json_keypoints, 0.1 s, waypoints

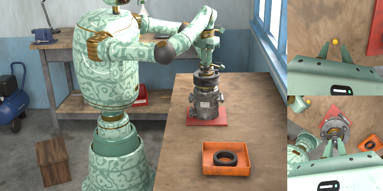R 522 -81 280, -1 0 -100, 86 -52 0, 16. L 497 135 50, 0 0 -100, -30 -95 0, 38. Base. Camera 680 -1615 797, -27 88 -40, 96 26 -7
{"right": {"points": [522.5, -80.5, 400.1, 506.4, -71.6, 280.1, 537.2, -90.3, 280.0]}, "left": {"points": [496.2, 135.0, 170.1, 487.8, 107.3, 50.1, 505.5, 162.9, 50.2]}, "base": [0.0, 0.0, 0.000]}

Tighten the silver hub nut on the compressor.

{"right": {"points": [521.8, -81.2, 399.7, 514.5, -69.2, 279.7, 527.9, -93.9, 279.7]}, "left": {"points": [495.9, 134.7, 171.2, 487.2, 107.3, 51.1, 505.3, 162.8, 51.3]}, "base": [0.0, 0.1, 0.001]}
